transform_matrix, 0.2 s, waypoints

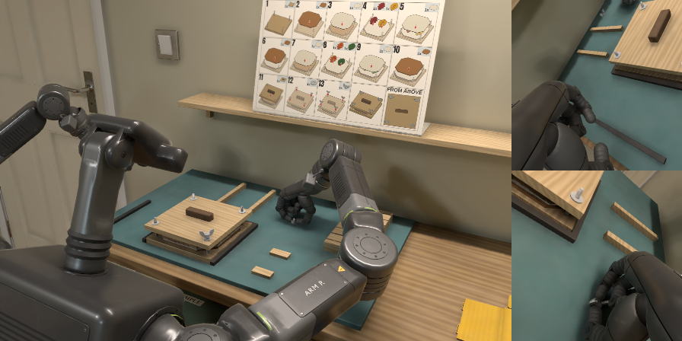R 682 -97 12, -1 0 -100, 12 99 0, 1, tips 18 34 106, 19 57 107, 7 44 68, -9 40 61, -21 39 55. L 495 309 130, 0 0 -100, -82 57 0, 16, tips 17 -25 107, 17 -68 108, 6 -44 74, -10 -40 66, -21 -39 59. Base. Camera -238 -512 578, 80 46 -39, 49 -87 -1
right matrix: -0.992 0.124 -0.005 0.682 0.124 0.992 0.000 -0.097 0.005 0.000 -1.000 0.012; gripper: 0.001; thumb: 0.018 0.034 0.106; index: 0.019 0.057 0.107; middle: 0.007 0.044 0.068; ring: -0.009 0.040 0.061; little: -0.021 0.039 0.055
left matrix: -0.574 -0.819 0.004 0.495 -0.819 0.574 -0.001 0.309 -0.001 -0.004 -1.000 0.130; gripper: 0.016; thumb: 0.017 -0.025 0.107; index: 0.017 -0.068 0.108; middle: 0.006 -0.044 0.074; ring: -0.010 -0.040 0.066; little: -0.021 -0.039 0.059
base: 0.000 0.000 0.000

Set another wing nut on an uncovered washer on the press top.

right matrix: -0.947 0.322 0.002 0.672 0.322 0.947 -0.001 -0.091 -0.002 -0.001 -1.000 0.032; gripper: 0.000; thumb: 0.018 0.037 0.104; index: 0.019 0.052 0.105; middle: 0.007 0.044 0.064; ring: -0.010 0.041 0.057; little: -0.021 0.040 0.052
left thumb: 0.017 -0.026 0.107; index: 0.018 -0.068 0.108; middle: 0.006 -0.044 0.073; little: -0.022 -0.039 0.058
base: 0.000 0.000 -0.001
